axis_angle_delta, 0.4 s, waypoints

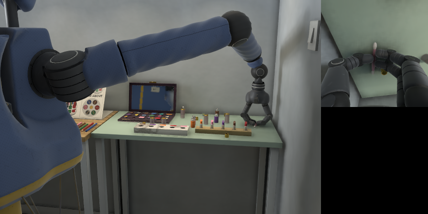R 906 -594 5, 1 1 -100, -11 99 1, 3, tips 0 -14 159, 15 11 160, -15 11 160. Base. Camera -599 -966 459, 83 51 -24, 52 -86 -1

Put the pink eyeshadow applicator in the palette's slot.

position: -0.1 0.1 1.0; rotation: -0.52 0.42 0.75 0.4; gripper: 0.0; thumb: 0.0 0.3 -0.2; index: 0.0 -0.2 -0.1; middle: 0.0 -0.2 -0.1
base: 0.0 0.0 0.0
